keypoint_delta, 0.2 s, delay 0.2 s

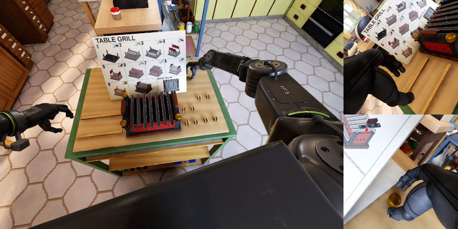R 98 587 612, -25 96 -10, -47 -3 88, 40, tips 12 13 104, 20 66 105, 6 66 105, -9 34 55, -18 32 50. L -362 417 214, 3 99 10, -30 10 -95, 40, tips 13 -13 104, 20 -66 105, 5 -66 105, -9 -34 55, -18 -32 50. Base. Head -18 59. Camera 630, 0 86 51, 100 0 0

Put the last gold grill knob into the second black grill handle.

R500514500502500496498499504t500500500m500501500r500500499l500500500 L500500500501500504499500496t500500500i500500500m500500500l500500500 B500500500
